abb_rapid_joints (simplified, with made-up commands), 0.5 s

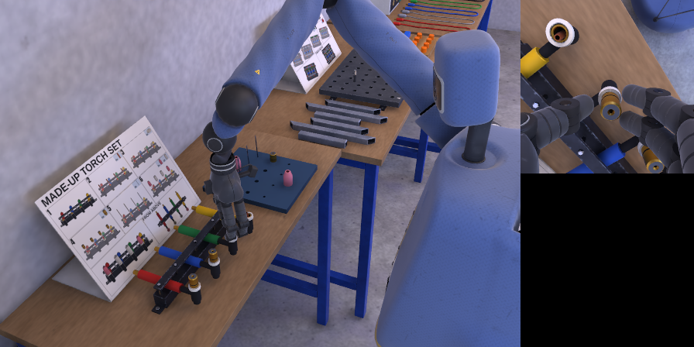R joints 128 9 -107 116 -64 30 52, 569 122 88, -1 0 -100, -83 56 1, 27, tips 0 -26 176, 15 24 178, -15 24 178. Torso joints 506. Base. Camera -79 963 998, 45 -68 -58, -86 -52 -5
MoveAbsJ [128.2,9.5,-107.2,115.7,-63.6,29.8,51.7], v10, fine, tool0;
g_MoveTo 27.3;
Set_thumb [0.0,-25.6,176.4];
Set_index [15.2,24.3,178.0];
Set_middle [-15.2,24.3,177.8];
Set_torso [505.6];
Set_base [0.0,0.0,0.0];

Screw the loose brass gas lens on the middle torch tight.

MoveAbsJ [131.8,8.0,-111.0,115.8,-58.7,31.0,-3.8], v40, fine, tool0;
g_MoveTo 27.6;
Set_thumb [0.0,-25.9,176.3];
Set_index [15.2,24.8,177.6];
Set_middle [-15.2,24.4,177.7];
